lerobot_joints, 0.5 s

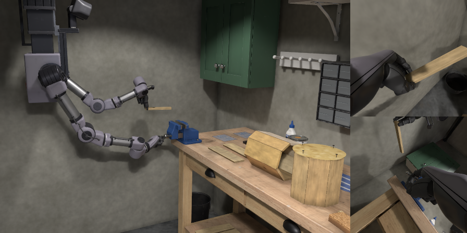R joints 22 -6 56 115 -31 -144, 665 -23 860, 84 23 -50, 32 53 79, 0, tips 33 78 94, 26 101 124, 5 41 64, -11 38 59, -27 36 54. L joints 42 -8 72 -43 -97 78, 639 304 1046, 20 -2 -98, -15 -99 -1, 24, tips 15 -27 124, 22 -67 125, 5 -66 125, -12 -43 56, -28 -40 51. Torso joints 593. Base. Camera 119 -2039 1531, 29 93 -22, 96 -30 1
{"right_j1.pos": 21.7, "right_j2.pos": -6.0, "right_j3.pos": 55.9, "right_j4.pos": 114.6, "right_j5.pos": -31.3, "right_j6.pos": -143.6, "right_grip.pos": 0, "right_thumb_x.pos": 32.5, "right_thumb_y.pos": 77.7, "right_thumb_z.pos": 94.4, "right_index_x.pos": 25.5, "right_index_y.pos": 101.1, "right_index_z.pos": 123.8, "right_middle_x.pos": 5.0, "right_middle_y.pos": 40.5, "right_middle_z.pos": 63.9, "right_ring_x.pos": -11.2, "right_ring_y.pos": 37.7, "right_ring_z.pos": 58.9, "right_little_x.pos": -26.8, "right_little_y.pos": 36.1, "right_little_z.pos": 54.5, "left_j1.pos": 42.0, "left_j2.pos": -8.2, "left_j3.pos": 71.8, "left_j4.pos": -43.0, "left_j5.pos": -96.6, "left_j6.pos": 78.1, "left_grip.pos": 25, "left_thumb_x.pos": 14.9, "left_thumb_y.pos": -27.5, "left_thumb_z.pos": 124.0, "left_index_x.pos": 22.2, "left_index_y.pos": -66.6, "left_index_z.pos": 125.0, "left_middle_x.pos": 5.0, "left_middle_y.pos": -66.2, "left_middle_z.pos": 124.8, "left_ring_x.pos": -11.8, "left_ring_y.pos": -42.9, "left_ring_z.pos": 55.6, "left_little_x.pos": -27.8, "left_little_y.pos": -40.3, "left_little_z.pos": 50.6, "t1.pos": 592.9, "forward.pos": 0.0, "left.pos": 0.0, "turn_left.pos": 0.0}

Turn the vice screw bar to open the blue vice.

{"right_j1.pos": 16.8, "right_j2.pos": -0.9, "right_j3.pos": 73.4, "right_j4.pos": 108.5, "right_j5.pos": -25.9, "right_j6.pos": -129.8, "right_grip.pos": 0, "right_thumb_x.pos": 33.1, "right_thumb_y.pos": 78.0, "right_thumb_z.pos": 94.8, "right_index_x.pos": 27.2, "right_index_y.pos": 116.1, "right_index_z.pos": 119.1, "right_middle_x.pos": 5.0, "right_middle_y.pos": 40.5, "right_middle_z.pos": 63.8, "right_ring_x.pos": -10.8, "right_ring_y.pos": 37.8, "right_ring_z.pos": 58.8, "right_little_x.pos": -26.8, "right_little_y.pos": 36.2, "right_little_z.pos": 54.4, "left_j1.pos": 44.0, "left_j2.pos": -10.1, "left_j3.pos": 68.9, "left_j4.pos": -38.2, "left_j5.pos": -88.1, "left_j6.pos": 67.3, "left_grip.pos": 9, "left_thumb_x.pos": 17.9, "left_thumb_y.pos": -57.0, "left_thumb_z.pos": 113.0, "left_index_x.pos": 21.2, "left_index_y.pos": -51.8, "left_index_z.pos": 120.0, "left_middle_x.pos": 5.0, "left_middle_y.pos": -49.6, "left_middle_z.pos": 117.6, "left_ring_x.pos": -11.6, "left_ring_y.pos": -42.0, "left_ring_z.pos": 56.2, "left_little_x.pos": -27.5, "left_little_y.pos": -40.2, "left_little_z.pos": 50.7, "t1.pos": 593.3, "forward.pos": 0.0, "left.pos": 0.2, "turn_left.pos": 0.0}
